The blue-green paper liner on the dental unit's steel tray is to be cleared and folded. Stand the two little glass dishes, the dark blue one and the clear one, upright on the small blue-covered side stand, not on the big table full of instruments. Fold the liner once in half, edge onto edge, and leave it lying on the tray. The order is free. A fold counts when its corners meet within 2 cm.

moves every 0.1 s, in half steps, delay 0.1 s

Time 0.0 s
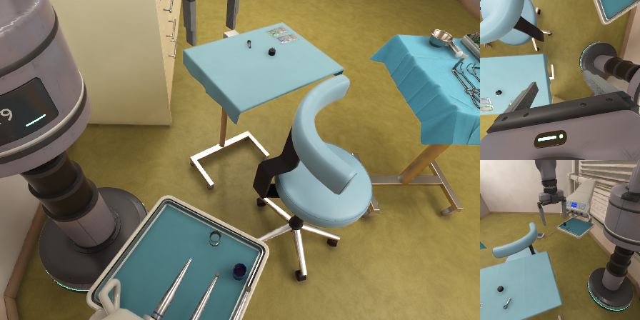C552 R492592408500600500429500430110e445463386

hold
R500504500
R500512500e500512500
R500522500e498522500
R500532500e498532500
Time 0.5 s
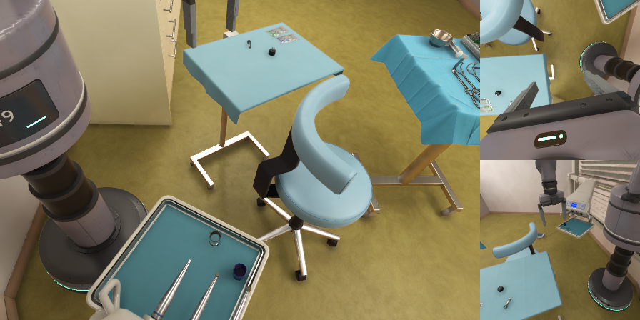C552 R492594408500600500429500430110e445466386

R500540500e502540500
R500550500e504546503
R500548500e504546501
R500542500e500542500
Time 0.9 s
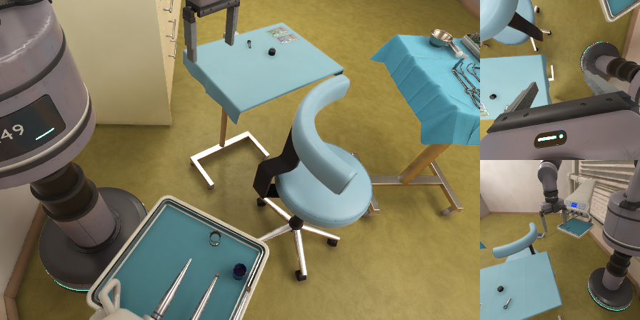C552 R492605408500600500429500430110e445476386

R500542500e500542500
R500542500e500542500
R500542500e500540500
R500538500e500538500
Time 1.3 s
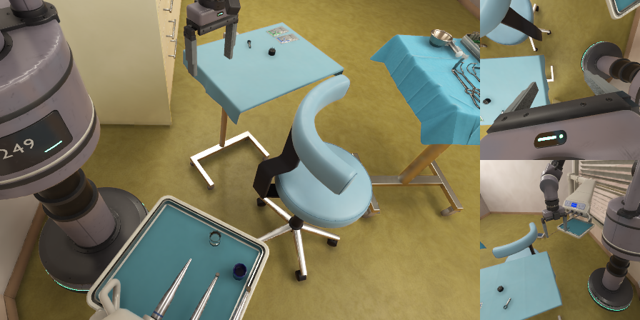C552 R492614408500600500429500430110e446485386

R500538500e500538500
R500538500e498538500
R500538500e498540500
R500542500e500542500
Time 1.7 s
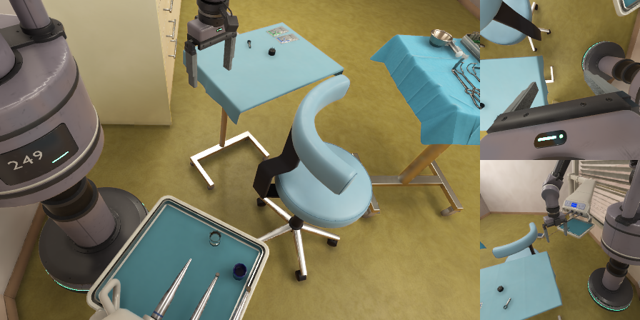C552 R492623408500600500429500430110e445494386

R500540500e500540500
R500540500e500538500
R500538500e500538500
R500538500e500538500
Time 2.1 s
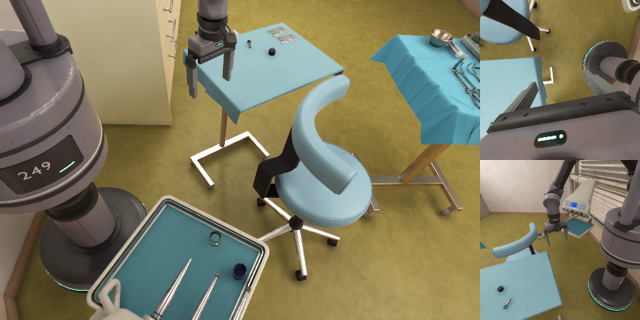C552 R492632408500600500429500430110e446503386

R500536500e498538500
R500534500e496536497
R500526500e495532497
R500514500e496518497
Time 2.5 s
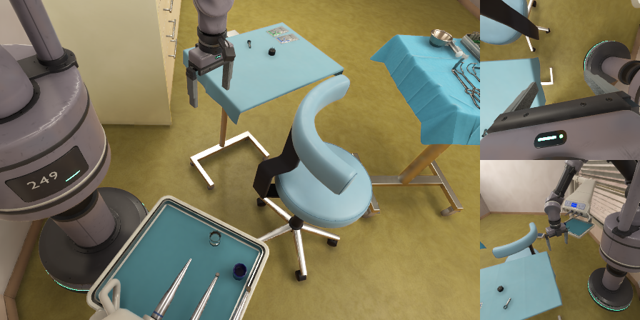C552 R492639408500600500429500430110e445511386

hold
hold
hold
R500502500
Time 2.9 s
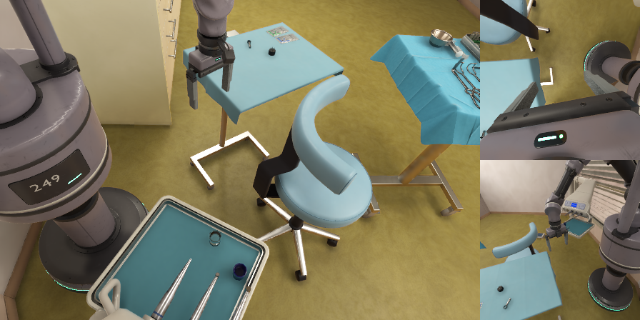C552 R492640408500600500429500430110e445511386

hold
R502502492500496502460
R505506473499488504460
R511512455498478508460
R513514445498470510460
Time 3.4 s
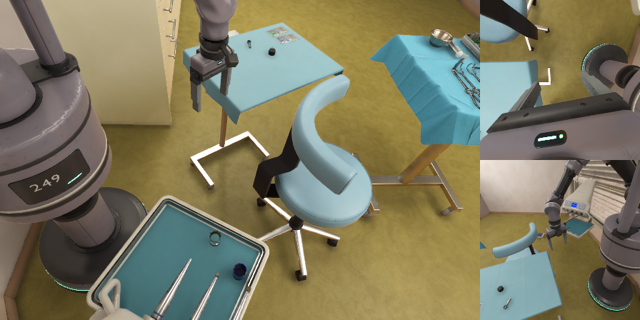C552 R493641402497600499436497423074e447513383

R513514443498468512500
R513512443498466512500
R512512447498464512500
R512512451498466512500
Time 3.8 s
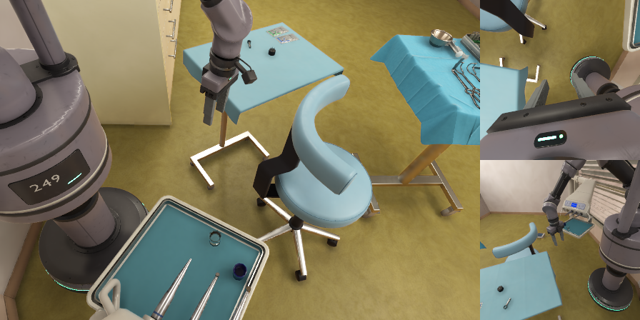C552 R496644390488599496459492409056e453517378

R510512451496466511500
R509510453496466511500
R509510455498466512500
R509510455498464512500
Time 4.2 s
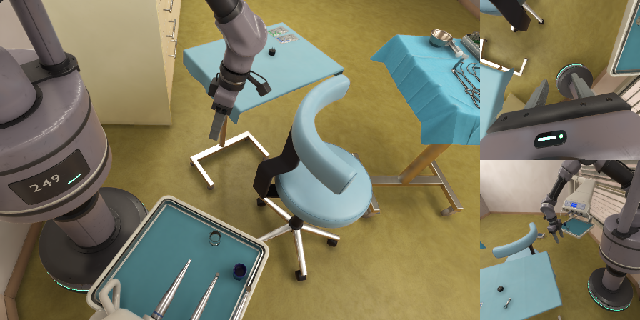C552 R499646380481598491485488402056e458522374

R509510455496464511500
R509508455496466511500
R509508455498466512500
R507510454498466512500
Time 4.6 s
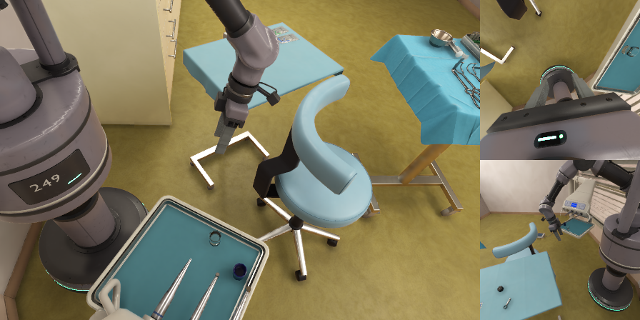C552 R501648369475595483514486402056e461527371

R507508454496464511500
R507508454496464511500
R507508454496466511500
R507508453498466512500
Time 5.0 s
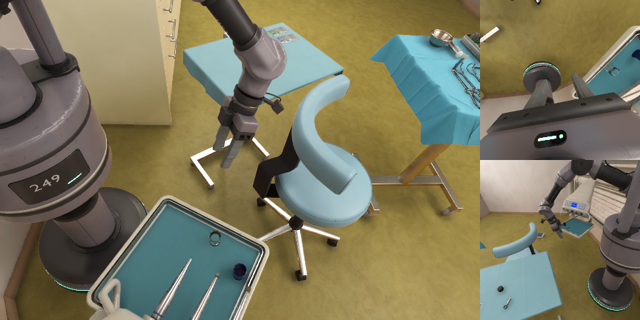C552 R502650359472593474541487410056e464532369

R507508453498466512500
R507508453496464511500
R506508450496464511500
R504508448498466512500
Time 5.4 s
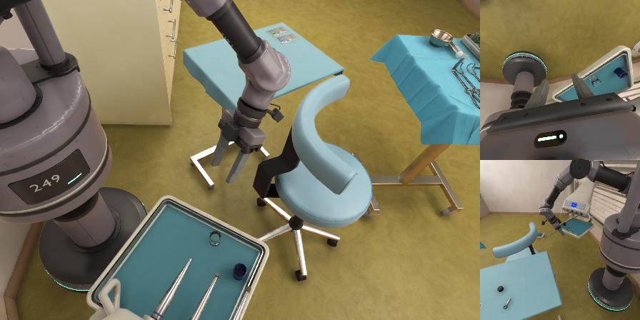C552 R504652348472589465565491424056e466535367

R505508444498466512500
R505508442496464509500
R506508438496464509500
R505510434498466512500
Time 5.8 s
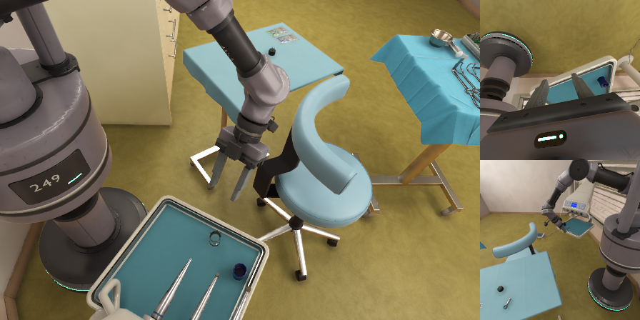C552 R505653335475586457583497445056e467537362

R505510434498472510500
R503508445497484504500
R501506464
R501502484
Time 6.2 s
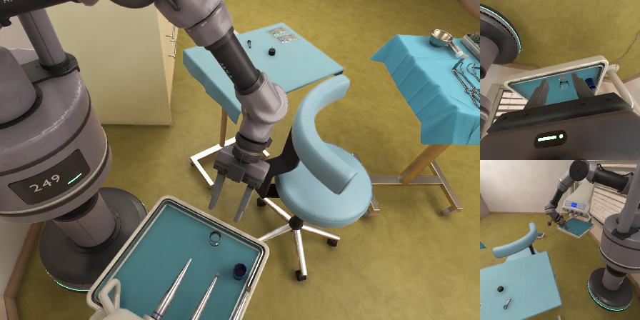C552 R506655323477585453590500457056e468539357

hold
R500500500
hold
R499504496
R491514484
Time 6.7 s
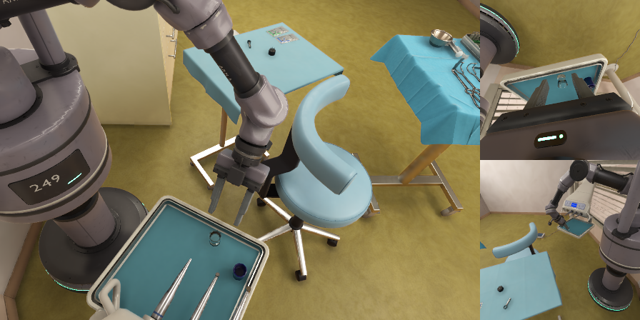C552 R506656322477585452590500457056e468539356

R485524471
R481530460
R480530457500502500500
R484524466
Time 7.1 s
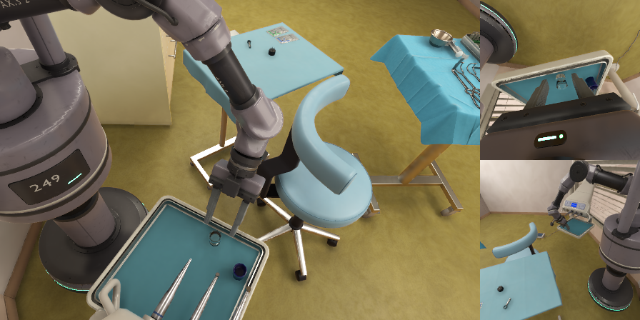C552 R502661315477585453590500456056e468541351

R490514478
R496506491
R498502498
hold
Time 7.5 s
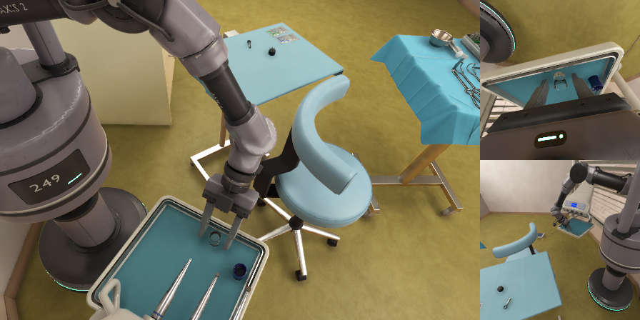C552 R500664311477585453590500456056e469542349

R500500500500500500460
R500500500500500500460
R500500500500500500460
hold
R500500500500500500460
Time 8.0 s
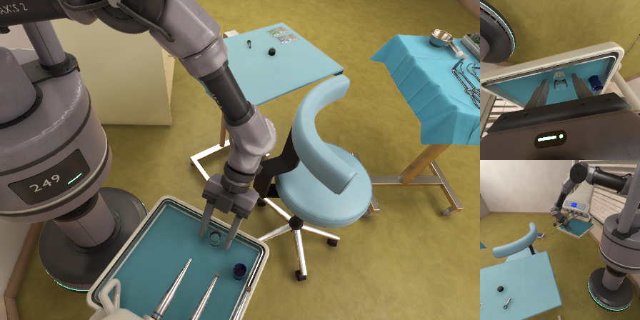C552 R500664311477585453590500456033e469542349

R500500500500500500490
R500500500500500500490
R500500500500500500490
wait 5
R502478502
R500454508500502500500
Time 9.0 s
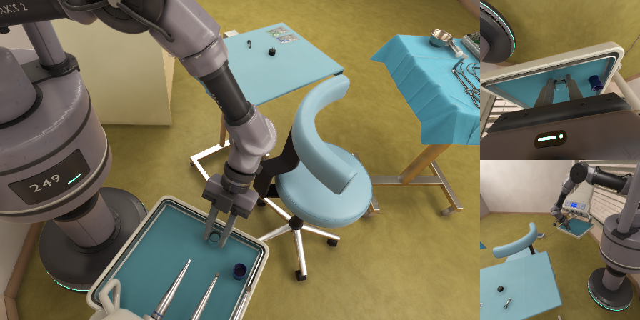C552 R501662311477585453590500456030e468541349

R499432524500514500500
R502420541500526502500
R502424560500532502500
R502434574500536502500
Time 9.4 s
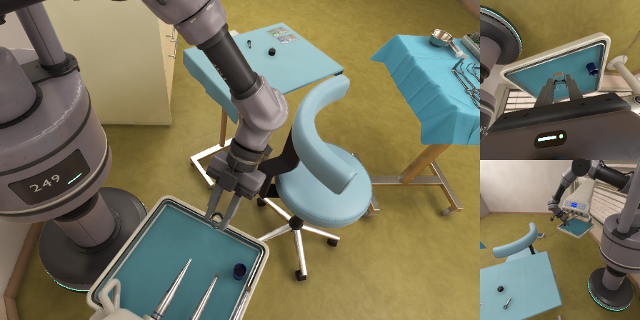C552 R501646320470585457581499442030e465532354

R502448582502540502500
R502460584502540502500
R502468584502540502500
R502474582502540502500
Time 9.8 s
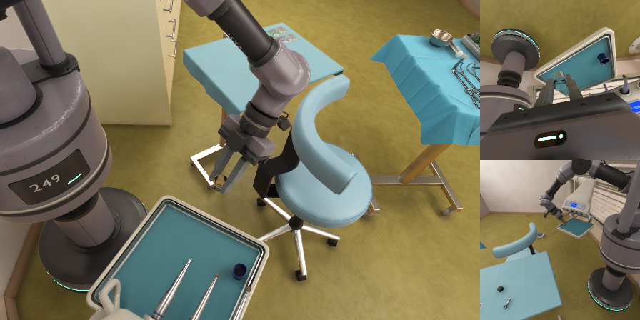C552 R501636338458585467561499421030e465532360

R503482580502538500500
R503486580502538500500
R503488580500540500500
R505490578502540500500
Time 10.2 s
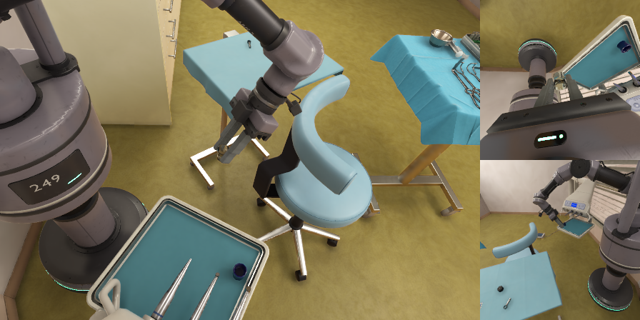C552 R502632356451585480536499407030e466535364

R505492578502538500500
R503492578502538502500
R505494578502540500500
R505496576502540500500
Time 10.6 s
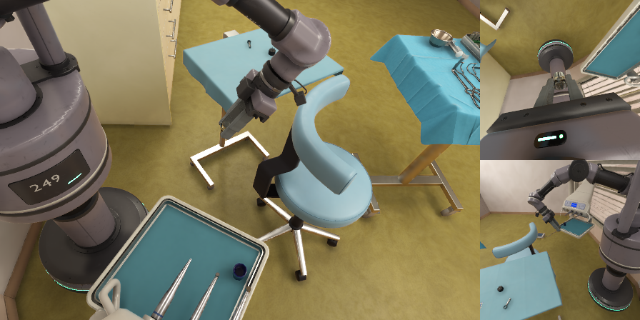C552 R503630373447585495507499400030e467538368

R505494576502540500500
R507494579502538500500
R509494579502538500500
R509494579502540498500
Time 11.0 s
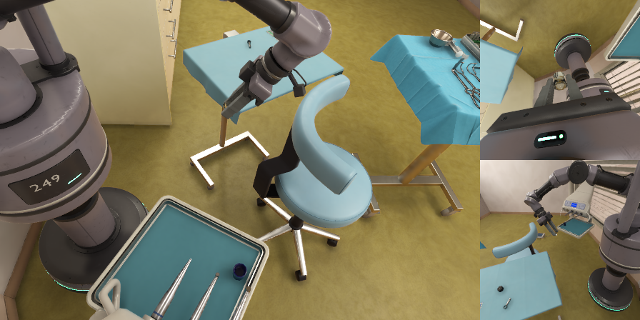C552 R504629390448585511479499402030e467540371

R508494581502540498500
R508492581500540500500
R510492584500540500500
R511494588502540498500
